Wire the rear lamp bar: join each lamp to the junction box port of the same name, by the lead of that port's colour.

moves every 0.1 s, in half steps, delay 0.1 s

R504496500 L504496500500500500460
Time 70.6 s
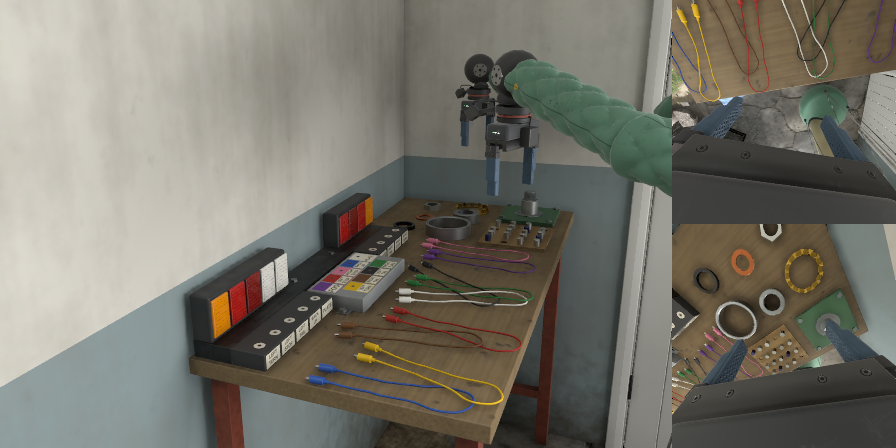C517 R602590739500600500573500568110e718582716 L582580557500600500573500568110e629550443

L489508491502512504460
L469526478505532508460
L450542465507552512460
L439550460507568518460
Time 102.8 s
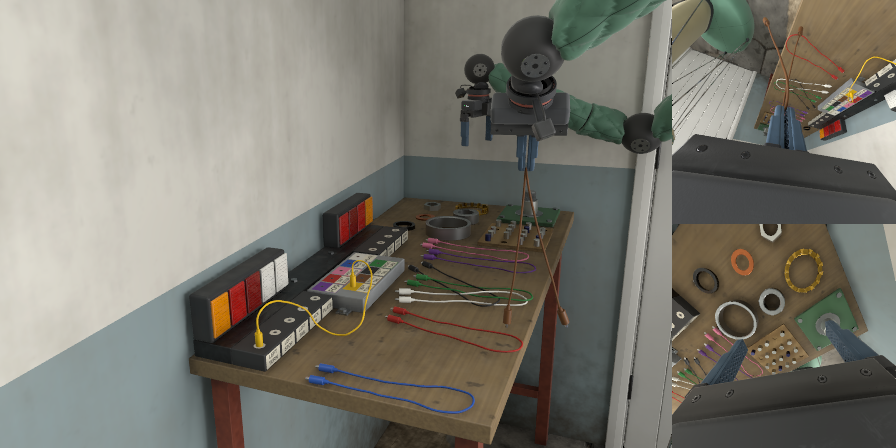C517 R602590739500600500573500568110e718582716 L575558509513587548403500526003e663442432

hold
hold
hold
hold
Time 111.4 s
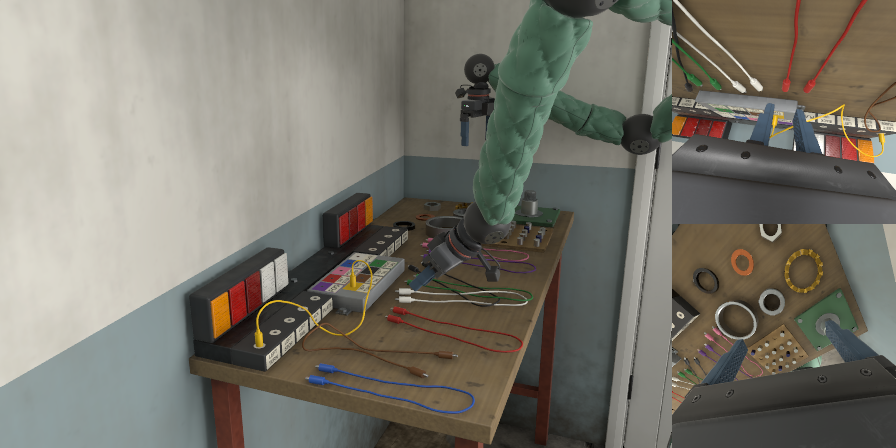C517 R602590739500600500573500568110e718582716 L538633565444573539442499419028e585488474

L496504498500496502500e522560465
L495502490500496502500e529564454
L497504490502496502500e541576445
L502510498e553596445
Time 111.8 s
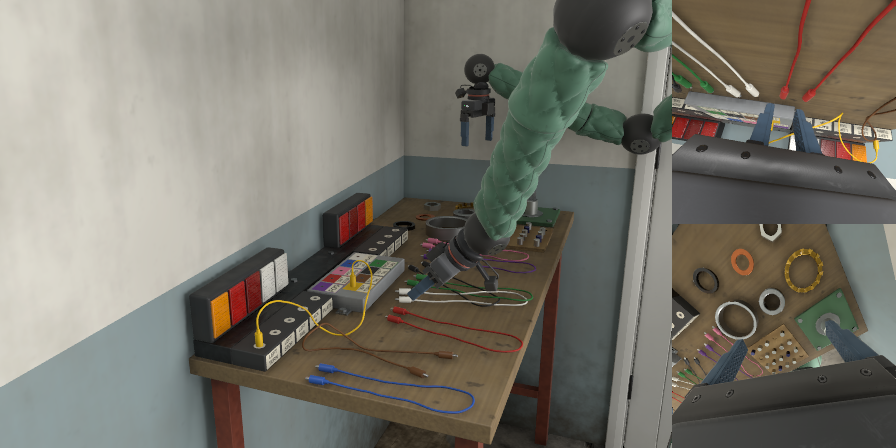C517 R602590739500600500573500568110e718582716 L536637565441572537446499416028e589499467

L504512502e545590453
L504506504e534568466
Le523550480
hold
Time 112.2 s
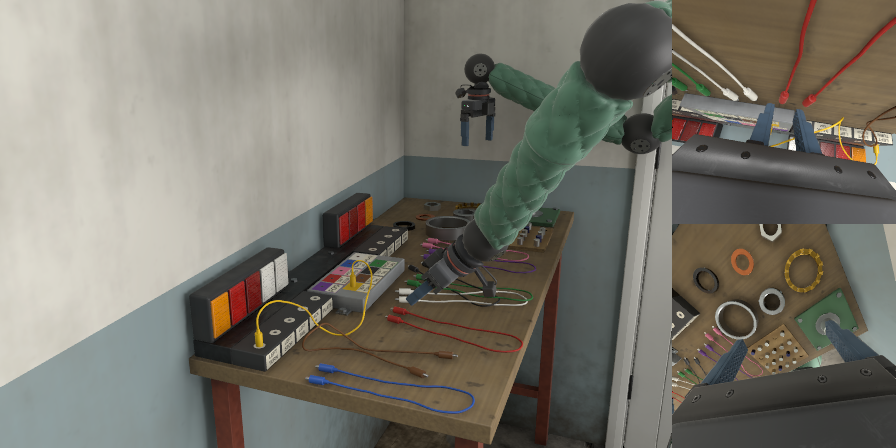C517 R602590739500600500573500568110e718582716 L536640566441572537446500416028e595511460

hold
hold
hold
hold
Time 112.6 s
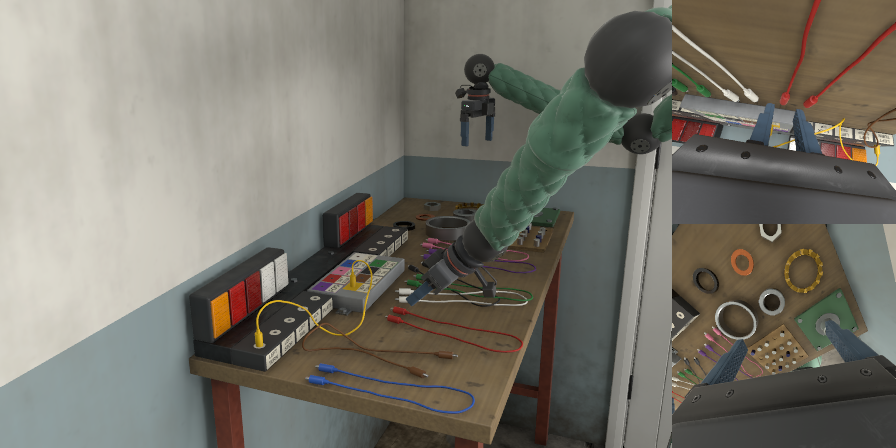C517 R602590739500600500573500568110e718582716 L536641566441572537447500415028e596512459

L503494492
L503492492
hold
L504492494
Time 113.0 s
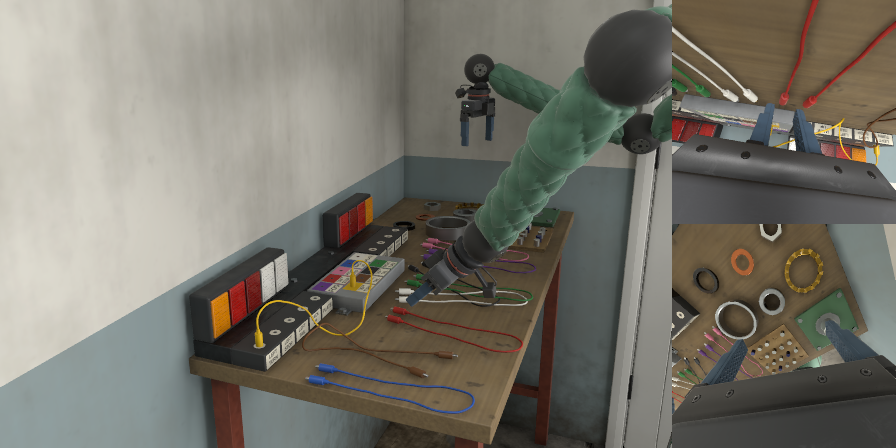C517 R602590739500600500573500568110e718582716 L536641566441572537447500416028e596512459

hold
hold
L486510507502500502500
L469524520
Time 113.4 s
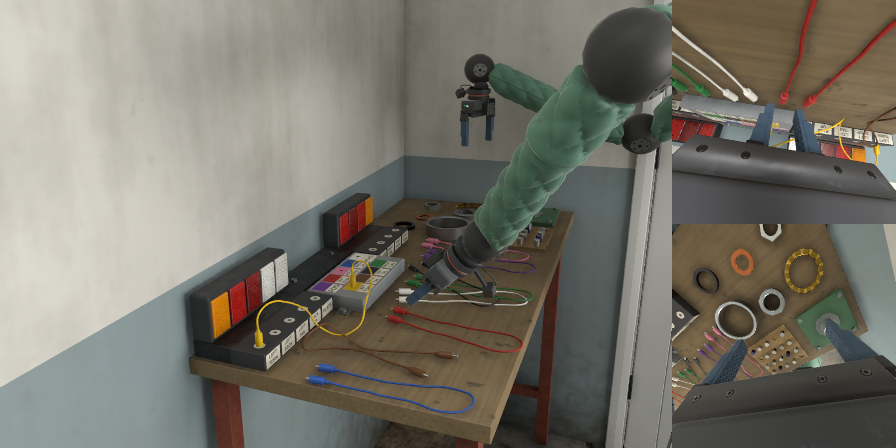C517 R602590739500600500573500568110e718582716 L535641566441571537446499416028e596511460

L471534520
L479524515502502502500
L493520508
L498510504
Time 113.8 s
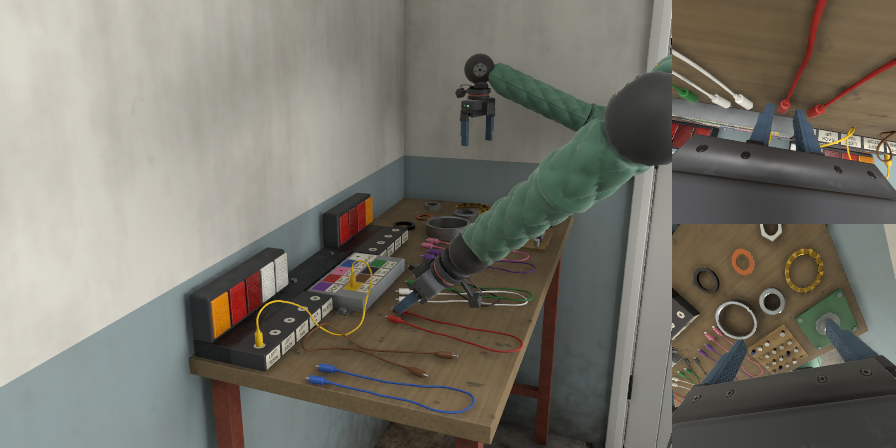C517 R602590738500600500573500568110e718582716 L529648570440570539446500416028e603531456

L502502500
hold
hold
L504496496500500500472
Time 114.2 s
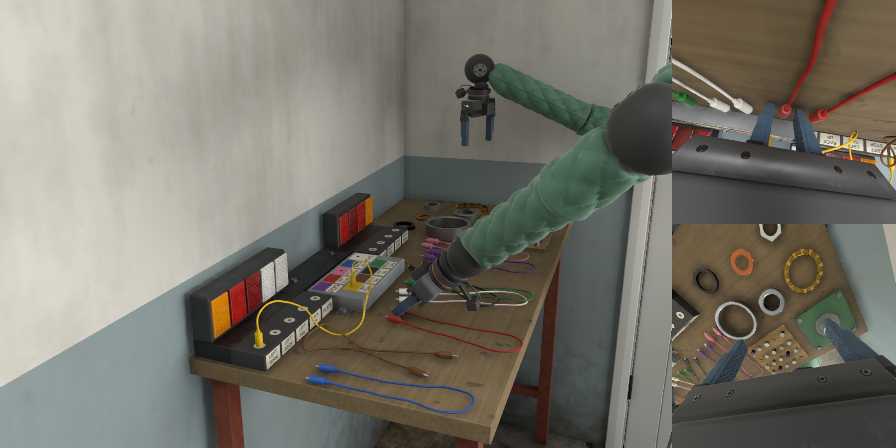C517 R602590739500600500573500568110e718582716 L529649571440570539446500416028e604534456

hold
hold
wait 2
L502494498
hold
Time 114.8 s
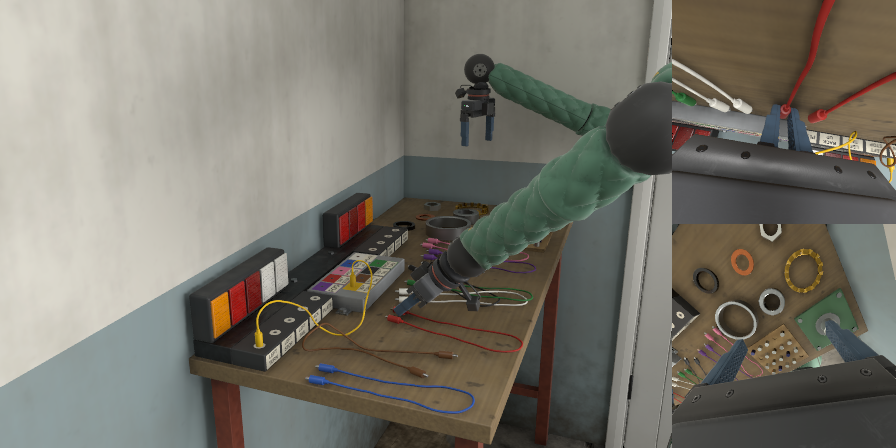C517 R602590739500600500573500568110e718582716 L529649570440570539446500416012e604534456

hold
L504496498
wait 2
L504496500
L506496500
hold
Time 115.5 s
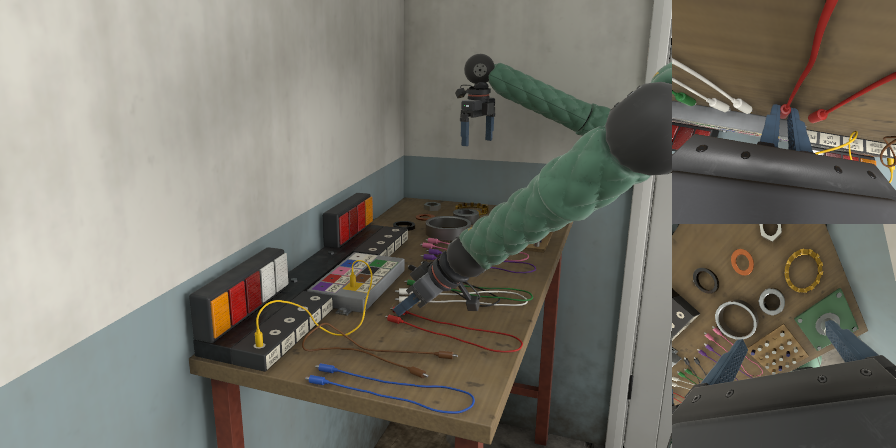C517 R602590739500600500573500568110e718582716 L529649571440570539446500416012e604534456

hold
hold
L502460496502496500500
L502428496506490496500
L502416498517478489500
